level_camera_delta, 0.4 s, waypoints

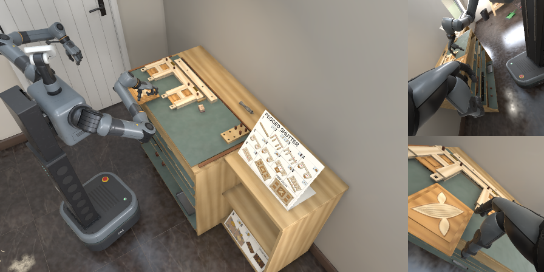R -354 1387 1511, 0 100 0, 85 0 53, 94, tips 17 -9 123, 28 98 126, 6 103 124, -13 40 67. L -818 1290 1714, 0 100 0, -83 0 56, 20, tips 17 -21 107, 26 -72 109, 6 -44 75, -13 -40 67. Base. Camera 2294, 0 76 65, 100 0 0

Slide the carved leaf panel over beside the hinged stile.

R478493506500467500501t500500499i500505498m500500501r500500499 L500500500500500500501t500500500i500501500m500501500r500500500 B500500500
